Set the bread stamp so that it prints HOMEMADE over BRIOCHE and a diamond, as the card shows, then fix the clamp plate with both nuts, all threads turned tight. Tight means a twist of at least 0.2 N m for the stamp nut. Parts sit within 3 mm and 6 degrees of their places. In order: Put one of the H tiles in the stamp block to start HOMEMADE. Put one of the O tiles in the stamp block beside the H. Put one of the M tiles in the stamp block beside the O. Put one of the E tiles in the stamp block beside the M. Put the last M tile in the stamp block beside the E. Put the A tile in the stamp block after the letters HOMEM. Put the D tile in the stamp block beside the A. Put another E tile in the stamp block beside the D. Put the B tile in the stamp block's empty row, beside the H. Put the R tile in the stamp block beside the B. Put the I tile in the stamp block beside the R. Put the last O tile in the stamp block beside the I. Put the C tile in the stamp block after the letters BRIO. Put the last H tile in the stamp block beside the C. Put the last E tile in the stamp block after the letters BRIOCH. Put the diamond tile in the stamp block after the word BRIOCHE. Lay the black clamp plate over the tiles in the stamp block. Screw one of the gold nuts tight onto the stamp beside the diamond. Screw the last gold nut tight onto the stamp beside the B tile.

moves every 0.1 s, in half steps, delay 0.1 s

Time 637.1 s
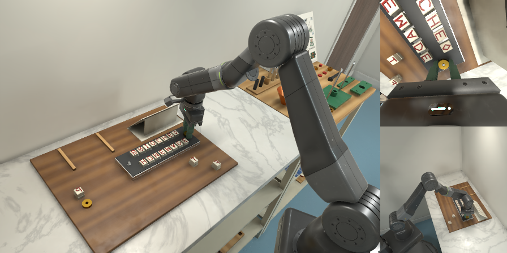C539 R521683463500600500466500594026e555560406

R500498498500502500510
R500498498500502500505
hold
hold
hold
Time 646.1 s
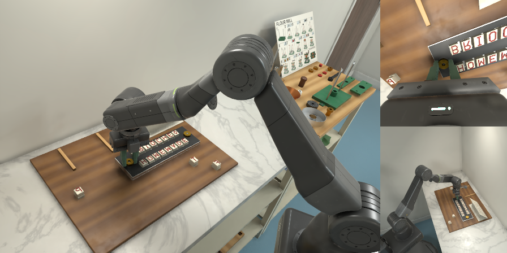C539 R474682420500600500593500536024e533564379

R498500500500614500500
R500500500500616500500
R500500500500616500500
R500500500500616500500
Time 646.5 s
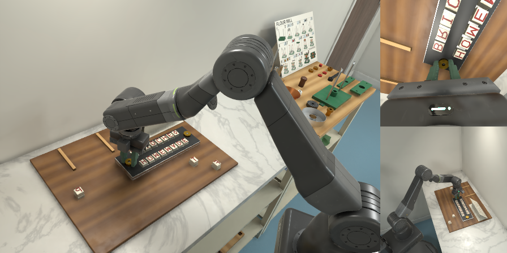C539 R474682420500600500588500453024e533564379

R500500500500616500500
R500500500500614500500
R500500500500614500500
R500500500500616500500
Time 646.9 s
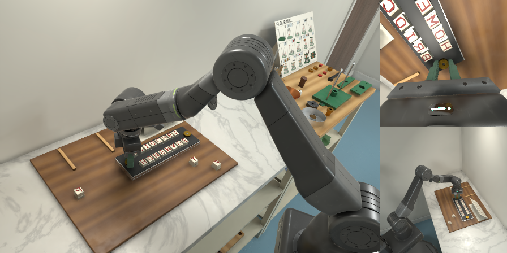C539 R474682420499600500522500402024e533564379

R500500500500616500500
R502500500498616500500
R502500500498616500500
R502500500500616500500
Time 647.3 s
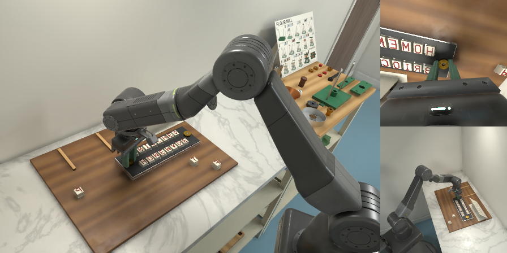C539 R474682420500600500440500420024e533565379

R502500500500614500500
R502500500500614500500
R502500498500616500500
R502500498500616500500
